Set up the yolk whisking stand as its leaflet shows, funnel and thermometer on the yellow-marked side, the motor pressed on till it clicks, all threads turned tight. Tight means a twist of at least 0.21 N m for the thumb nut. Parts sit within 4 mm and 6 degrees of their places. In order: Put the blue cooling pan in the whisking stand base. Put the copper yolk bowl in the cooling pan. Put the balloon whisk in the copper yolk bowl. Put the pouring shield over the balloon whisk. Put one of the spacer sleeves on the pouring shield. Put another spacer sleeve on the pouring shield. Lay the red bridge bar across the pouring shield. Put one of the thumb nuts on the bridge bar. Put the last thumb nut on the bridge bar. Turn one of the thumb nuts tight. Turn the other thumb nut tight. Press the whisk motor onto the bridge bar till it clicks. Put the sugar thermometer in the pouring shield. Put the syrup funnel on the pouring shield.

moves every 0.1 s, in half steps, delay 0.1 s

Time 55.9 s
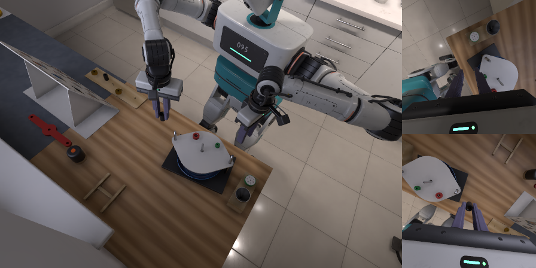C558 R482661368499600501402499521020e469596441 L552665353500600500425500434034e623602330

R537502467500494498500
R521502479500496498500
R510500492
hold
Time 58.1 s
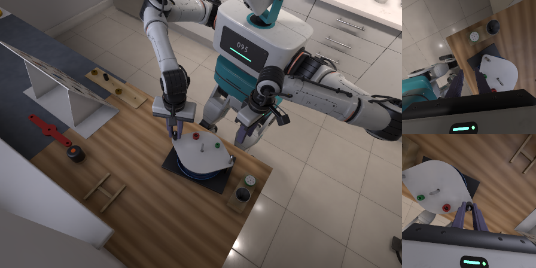C558 R491678360500600500401500516020e472604432 L552665353500600500425500434034e623602330

R502512500
hold
hold
R500504500500500500516
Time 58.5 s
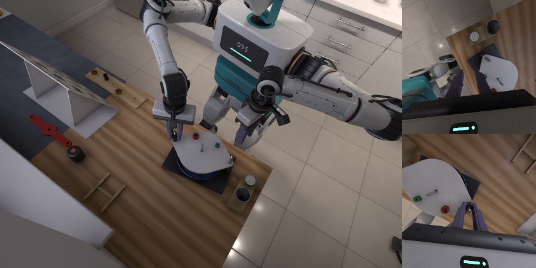C558 R491680360500600500401500516020e472605432 L552664353500600500425500434034e623602330

hold
hold
hold
R502498500
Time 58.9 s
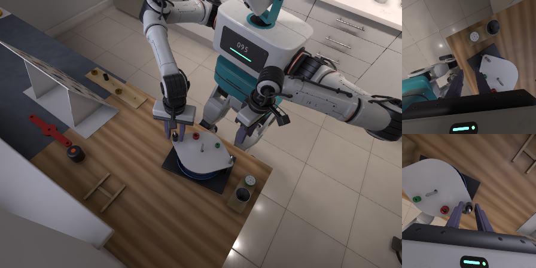C558 R491681360500600500401500516036e472605432 L552665353500600500425500434034e623602330

hold
hold
hold
R500472500500500500504
R498442502
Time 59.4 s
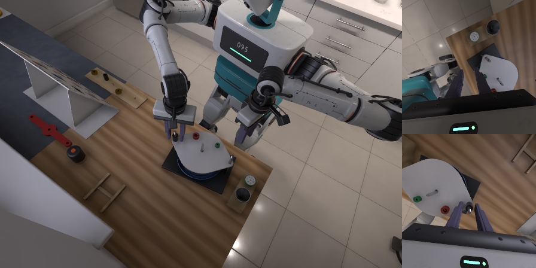C558 R491680360500600500401500516036e472605432 L552665353500600500425500434034e623602330

R486430510500504500500
R471434521502508500500
R447450540502514500500e479468543
R430468556500520500500
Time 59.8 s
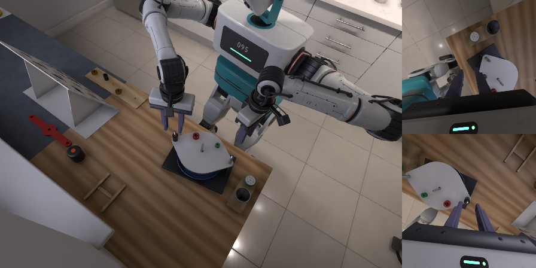C558 R487666363500600500402500520040e470598438 L552665353500600500425500434034e623602330

R420484565500522500500
R418496567500524500500
R420506567502524500500
R422512569502524500500
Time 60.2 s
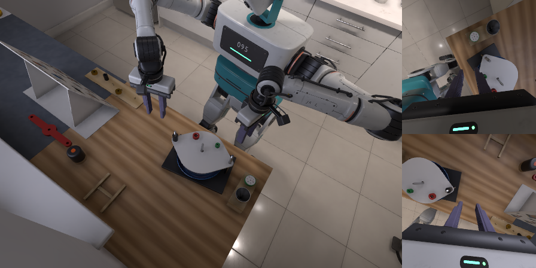C558 R472663375500600499406500535040e462596450 L552665353500600500425500434034e623602330

R424518571500524500500
R426524571500524500500
R430530572502526500500
R432534574502526500500e480514567
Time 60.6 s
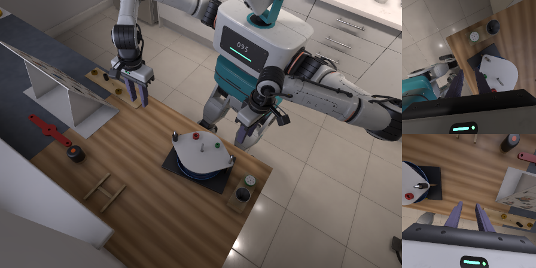C558 R455666390500600499414500551040e454599466 L552665353500600500425500434034e623602330

R436538574500526500500e484514567
R438540572500526500500
R438542574502526500500
R438542574502526500500
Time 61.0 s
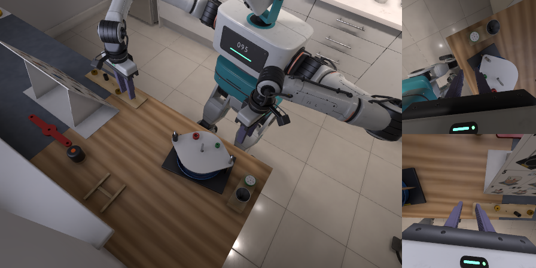C558 R441674406500600499426500567040e450603481 L552665353500600500425500434034e623602330

R439538576500526502500
R439536578500526502500
R441530580500528500500
R441526582500528500500e506516556
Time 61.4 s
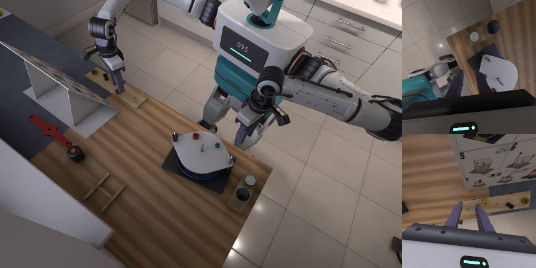C558 R425684425500600499443500582040e449611498 L552664353500600500425500434034e623602330

R439522584502526500500
R439518584502526500500
R443518582500528500500
R445516580500526502500e507532542
